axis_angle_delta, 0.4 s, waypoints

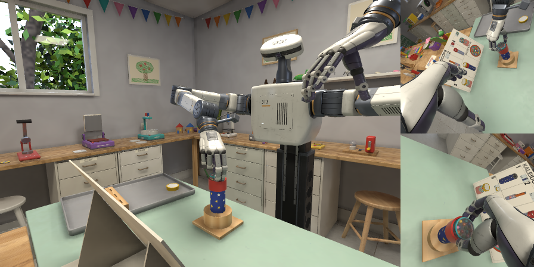R 543 23 172, -1 0 -100, 57 82 -1, 43, tips 14 16 124, 24 75 125, 6 75 125, -10 43 56, -22 42 51. L 498 322 403, 0 0 -100, -66 75 0, 96, tips 15 12 123, 21 -106 124, 4 -106 125, -13 -107 122, -28 -104 102. Base. Camera 1016 450 389, -68 -72 -14, -73 69 -2

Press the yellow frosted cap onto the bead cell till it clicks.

right position: -0.3 -1.2 3.9; rotation: -0.80 0.57 0.21 0.1; gripper: 7.4; thumb: 0.1 -1.4 0.0; index: 0.0 1.5 0.0; middle: 0.1 1.6 0.0; ring: 0.0 -0.2 0.5; little: 0.0 -0.2 0.4
left position: 0.0 0.0 0.0
base: 0.0 0.0 0.0
